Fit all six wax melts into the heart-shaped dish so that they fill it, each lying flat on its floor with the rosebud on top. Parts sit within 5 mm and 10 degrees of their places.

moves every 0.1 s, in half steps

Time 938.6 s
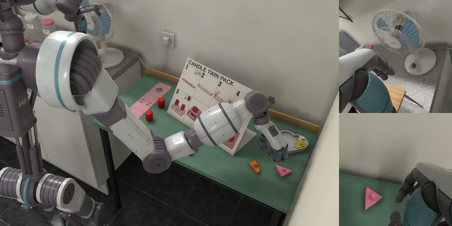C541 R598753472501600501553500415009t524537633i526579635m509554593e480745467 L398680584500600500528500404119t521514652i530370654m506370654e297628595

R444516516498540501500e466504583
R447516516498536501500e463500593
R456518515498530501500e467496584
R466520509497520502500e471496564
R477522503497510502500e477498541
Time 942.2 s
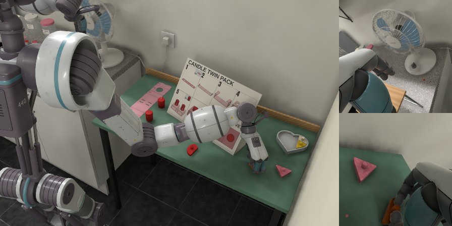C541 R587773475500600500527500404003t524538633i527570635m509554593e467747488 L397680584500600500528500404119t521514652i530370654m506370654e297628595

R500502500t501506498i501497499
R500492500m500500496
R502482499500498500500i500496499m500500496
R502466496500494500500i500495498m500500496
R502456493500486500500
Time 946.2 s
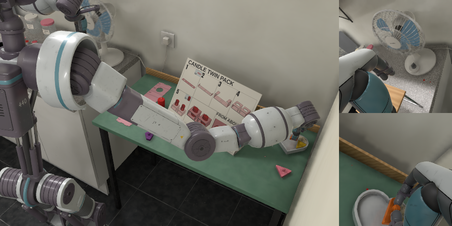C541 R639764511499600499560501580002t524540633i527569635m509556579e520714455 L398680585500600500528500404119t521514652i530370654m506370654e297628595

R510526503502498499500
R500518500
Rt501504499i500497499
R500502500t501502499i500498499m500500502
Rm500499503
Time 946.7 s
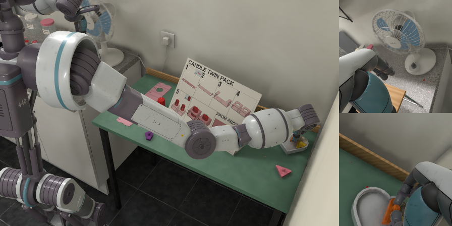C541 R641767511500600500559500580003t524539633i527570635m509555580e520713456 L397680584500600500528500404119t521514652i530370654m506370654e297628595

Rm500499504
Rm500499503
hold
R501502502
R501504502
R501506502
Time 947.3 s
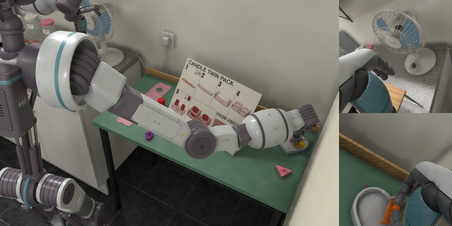C541 R641768511500600500560500580002t524539633i527570635m509554583e521713457 L397680584500600500528500404119t521514652i530370654m506370654e297628595

R500508503m500500501
R498510501
R500510500
R503508500
R504506502
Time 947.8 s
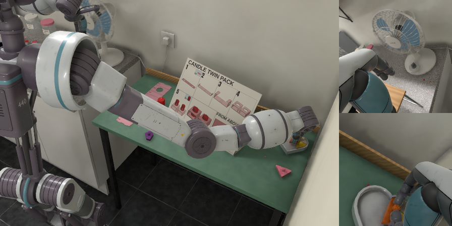C541 R641770511499600500560500580002t524539633i527570635m509554584e521713457 L397680584500600500528500404119t521514652i530370654m506370654e297628595

R504508502
R502510503500502497500
R502508503
R501508502500500500500
hold
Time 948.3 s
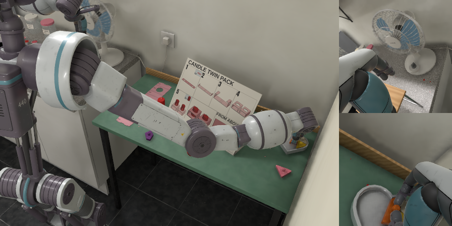C541 R642771512501600500560499580002t524539633i527570635m509554584e521713458 L397680584500600500528500404119t521514652i530370654m506370654e297628595

hold
hold
R500502500t500501500i500499500
R500500500t500500501i500500501
R499500498t500499500i500501500
hold
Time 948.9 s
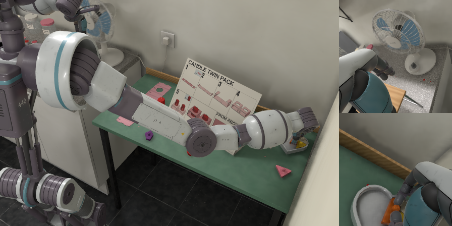C541 R642771512500600500560500580003t524538634i527570635m509554584e521712458 L397680584500600500528500404119t521514652i530370654m506370654e297628595

R499502498t500499499i500501499
Rt500498500i500502500
Rt500494501i499506500
Rt500495500i498510500m500500504
Rt500497500i498509500m500500506
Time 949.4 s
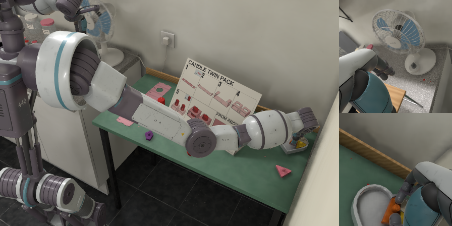C541 R642772511500600500560500580013t524533633i526578635m509554586e521713458 L397680584500600500528500404119t521514652i530370654m506370654e297628595

R500494500i499504501m500500506
R499480498t500503500i500500501m500500505
R496468495500506500500t500501500i500499500
R491462489500516500500t501503499i501497499m500500499
R485462481500526500500t500502500i500499500m500500501
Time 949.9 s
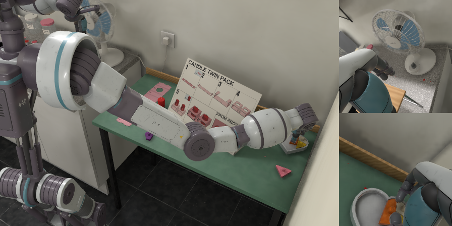C541 R640765510500600500565500576011t524535633i526579635m509554591e519715456 L398680584500600500528500404119t521514652i530370654m506370654e297628595

R476464470500532500500t500501500i500499500m500500501
R469462461500536500500t500503499i500497499m500500499
R462458451500540500500t500501500i500501500m500501500
R451448444497542500500i500501500
R440440437497540500500t500500501
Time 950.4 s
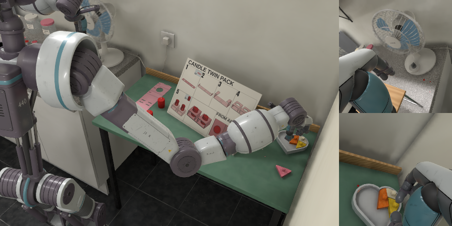C541 R631754499501600500586499551009t524537633i526579635m509555592e507727447 L398680584500600500528500404119t521514652i530370654m506370654e297628595

R436436436493540498500m500500501e447542475
R437438440490538497500e454536483
R445448449489538499500
R458462457487540500500
R470476465487540500500
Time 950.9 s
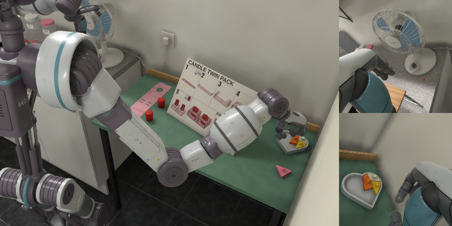C541 R618741486503600493598498519009t524537633i526579635m509555593e496735443 L397680584500600500528500404119t521514652i530370654m506370654e297628595

R478488472487540500500
R481494469490540500500
R482496468490540500500
R483500462488540501500
R482506458490540503500
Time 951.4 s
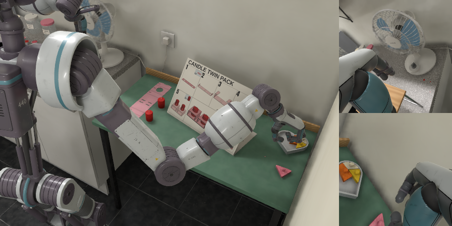C541 R613740477500599485599498485009t524537633i526579635m509555593e493738446 L397680584500600500528500404119t521514652i530370654m506370654e297628595

R481516454491540502500
R482530451492542503500
R487544457492542503500
R495554468494540502500
R503556485496540501500
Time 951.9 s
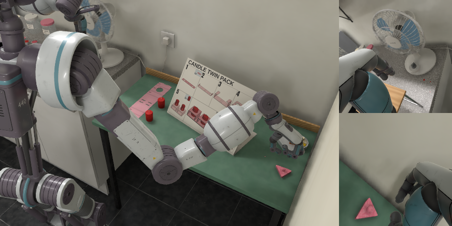C541 R609749466492598482588498452009t524537633i526579635m509555593e491740449 L397680584500600500528500404119t521514652i530370654m506370654e297628595

R510550500497538502500
R511536511498536501500
R511528517498530501500
R508524517498522501500
R504524512498512501500
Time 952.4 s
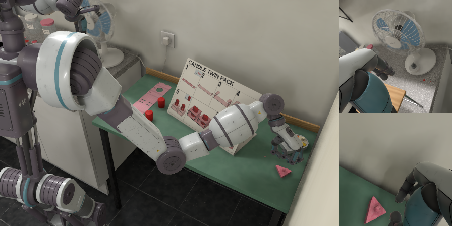C541 R612757469487598484572499431009t524537633i526579635m509555593e494738459 L397680585500600500528500404119t521514652i530370654m506370654e297628595

R502520506
hold
hold
hold
R504512499
R510524497
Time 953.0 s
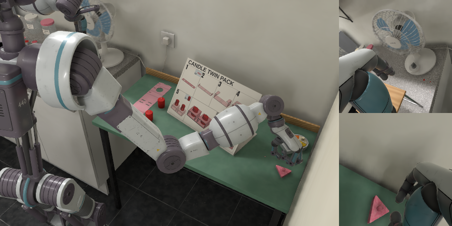C541 R612759469487598484572498430009t524537633i526579635m509555593e494738460 L397680584500600500528500404119t521514652i530370654m506370654e297628595

R513536494e502498493
R515540493
R511540494
R508538497500502497500
R504534499
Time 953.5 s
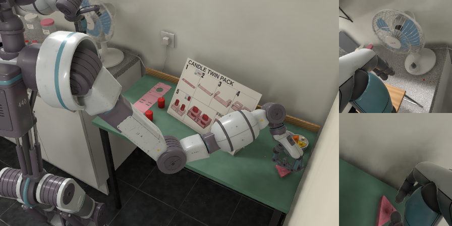C541 R615768468486598484572499430009t524537633i526579635m509555593e494737460 L398680584500600500528500404119t521514652i530370654m506370654e297628595

R503528500
R500520500
R500516500
hold
hold
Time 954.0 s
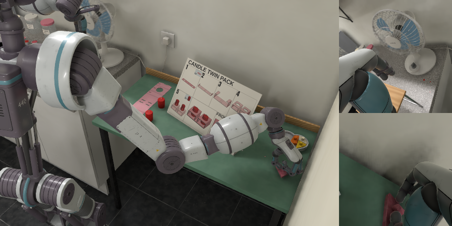C541 R615773468487598484571498430009t524537633i526579635m509555593e494738460 L397680584500600500528500404119t521514652i530370654m506370654e297628595

R498504501i500500501
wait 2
R500502500t500503500i500498501
Rt500505500i500496501
Ri500495501
Rt500499500i501495500
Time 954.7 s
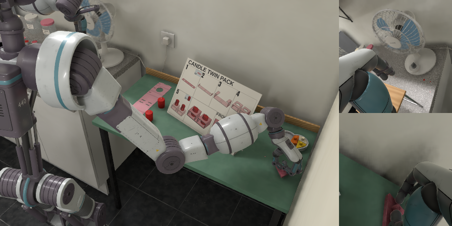C541 R615773468488598484571498430004t524540634i526575635m509555593e493738460 L397680584500600500528500404119t521514652i530370654m506370654e297628595

Ri501495500
Ri501495500
Ri499500500
Rt500503499i500500499m500500499
R498502501t500506498i500499499m500499496
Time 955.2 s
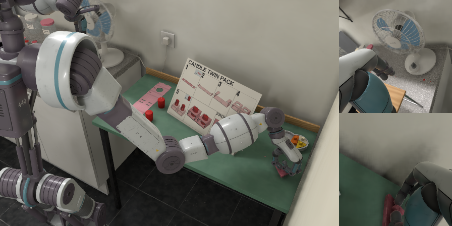C541 R615773468488598484571498430004t524539633i527571635m509555593e493738460 L397680584500600500528500404119t521514652i530370654m506370654e297628595

Ri501497499
Rt501505498i501496499m500500496
R500496500m500500496
R500486500t501503499i500498499m500500496
R499470498500498500500t500502500i500499500m500500496
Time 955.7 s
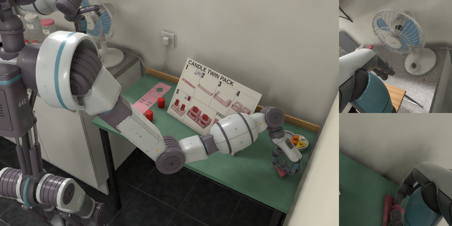C541 R615773468487598484571498430001t524541633i528571635m509554587e493738460 L397680584500600500528500404119t521514652i530370654m506370654e297628595

R493456495500496500500
R482446486500490500500m500501499
R469440476498482501500
R462446471498474501500i500497499
R463456473501466502500t501503499m500500499
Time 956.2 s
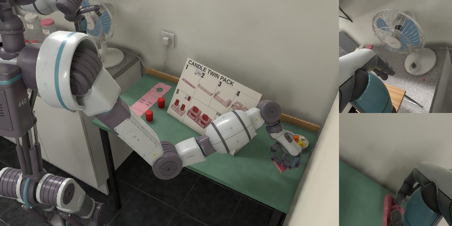C541 R610760464490598482579497439002t524540633i527571635m509555584e490740454 L397680584500600500528500404119t521514652i530370654m506370654e297628595

R469468476501462502500m500500498e465516436
R476480483500460500500t501504498i501496498m500500497e469512435
R484490490500460500500t501505498m500501497
R489496493501458502500m500501497
R492498496501458502500t501505498i501495498
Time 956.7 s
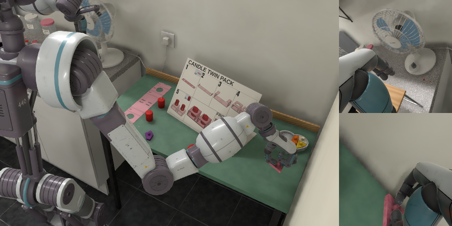C541 R605755461496598480595498469002t524541633i527571635m509556580e482744439 L397680584500600500528500404119t521514652i530370654m506370654e297628595

R495500497500458500500
R497502500500458500500
R500504503500458500500
R503504508503458500500
R507508509503458500500
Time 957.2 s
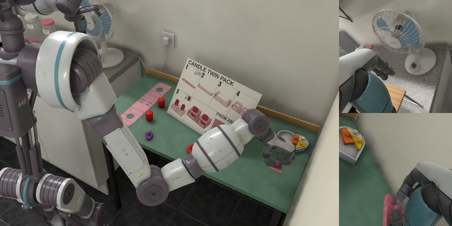C541 R604756461503598479600498505002t524541633i528571635m509556579e478743427 L397680584500600500528500404119t521514652i530370654m506370654e297628595

R511510514503460500500
R514514517500460500500
R517516522500458500500
R520520525503458500500
R523518533503458500500
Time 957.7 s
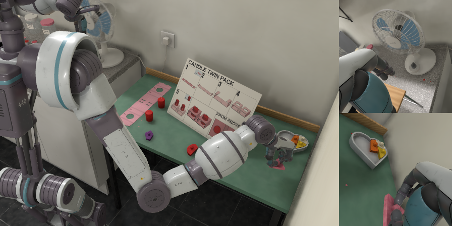C541 R607759466510598481592498540002t524541633i528571635m509556579e480739418 L397680584500600500528500404119t521514652i530370654m506370654e297628595

R528512542503458500500
R531508552502458499500
R535504561503458500500
R536502568503458500500
R535500574503458500500
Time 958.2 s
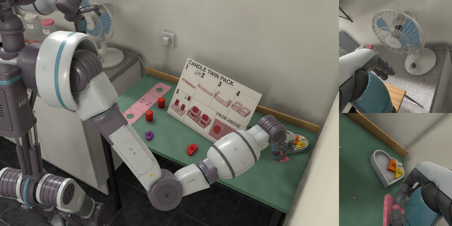C541 R615761479516598486572498569002t524541633i528571635m509556579e491731416 L397680584500600500528500404119t521514652i530370654m506370654e297628595

R532502579503458500500
R530500580503458500500
R528500580500458500500
R525500577500458500500
R527498576503458500500
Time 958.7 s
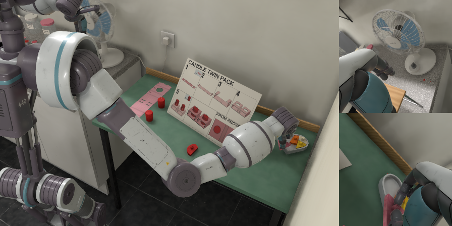C541 R622761498520598492543499590002t524541633i528571635m509556579e506722423 L397680584500600500528500404119t521514652i530370654m506370654e297628595

R530496573503458500500e557462557
R533494568503462500500
R533494558501466502500
R526504533500472500500
R514518504500480500500
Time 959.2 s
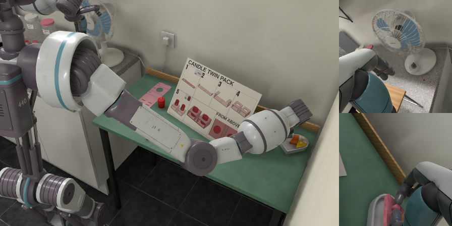C541 R630761513521598499513499599002t524541633i528571635m509556579e519712436 L398680585500600500528500404119t521514652i530370654m506370654e297628595

R503530488502490499500
R500530490502496499500
R499522496t500504499i500497498
R501510502t501502500i500498499m500499502
Rm500499503
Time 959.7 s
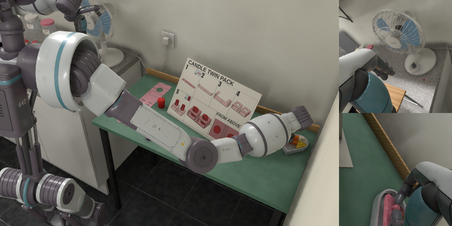C541 R630766511522598500508498600002t524541634i527571635m509556579e519712437 L397680584500600500528500404119t521514652i530370654m506370654e297628595

Rm500499504
R499500498t500503499m500500503
hold
hold
R500504500501496502500
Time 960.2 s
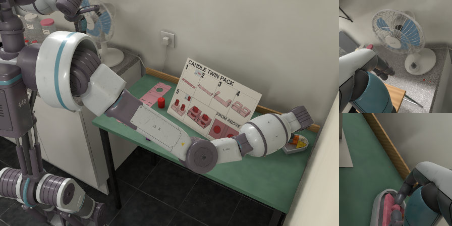C541 R630767511522598500508498600002t524540634i527571635m509555584e519712437 L397680584500600500528500404119t521514652i530370654m506370654e297628595

R500508503501494502500
R501510502498494501500
R501508502
R500508500500500500500
R500508500
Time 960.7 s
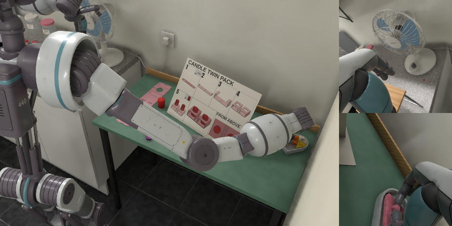C541 R630768512521598501505499600002t524540634i527571635m509555584e520712439 L397680584500600500528500404119t521514652i530370654m506370654e297628595

R499508498
R499508498500498500500
R496510495
R496508495500498500500
R498506497500498500500
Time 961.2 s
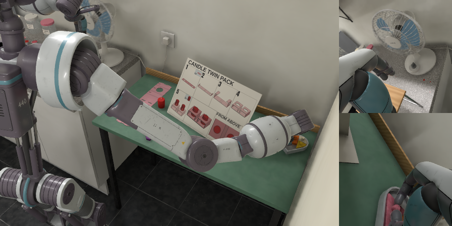C541 R630771511521598501504498600002t524540634i527571635m509555584e519712439 L397680584500600500528500404119t521514652i530370654m506370654e297628595

R500506500
hold
R500504500
Rm500500501
Rt501504498i500497499m500499500
Rm500500499
Rt500502499i500498499
R500502500t500500501i501500500m500501500
Rt500499500i500501500m500500501
R500502497t500499500
